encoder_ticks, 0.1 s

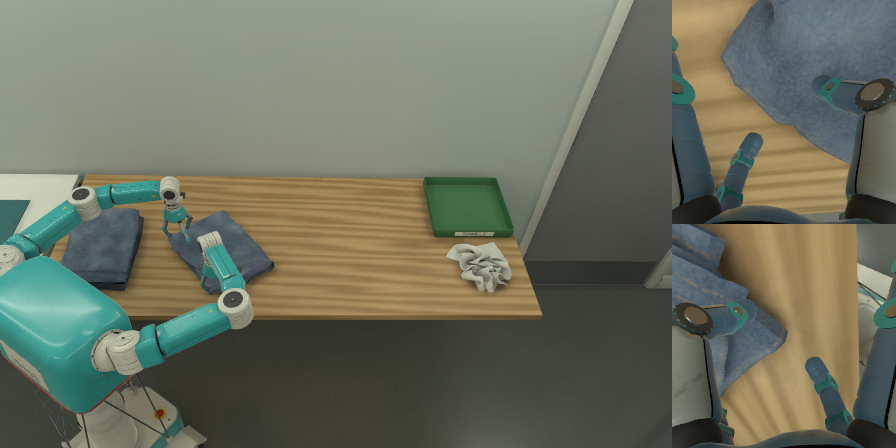R joints 88 54 -74 99 -84 88 88, 478 -190 76, -1 -1 -100, -91 42 0, 56, tips 0 -35 123, 92 0 112, 0 34 123, -92 0 112. L joints 93 27 -71 55 -89 93 27, 586 107 81, -1 0 -100, 94 -34 -1, 56, tips 0 35 123, 92 0 112, 0 -34 123, -96 0 108. Torso joints 355. Base. Camera -347 -1170 1643, 60 37 -71, 56 -83 4
3049,2661,1201,3178,1087,3049,3051,56,0,-35,123,92,0,112,0,34,123,-92,0,112,3103,2359,1235,2677,1035,3101,2351,56,0,35,123,92,0,112,0,-34,123,-96,0,108,355,0,0,2048

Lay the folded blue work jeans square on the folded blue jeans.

3050,2656,1201,3172,1086,3049,3051,56,0,-35,123,96,0,108,0,35,123,-96,0,108,3102,2362,1235,2676,1035,3101,2347,55,0,34,123,95,0,109,0,-35,123,-96,0,108,355,-1,0,2048
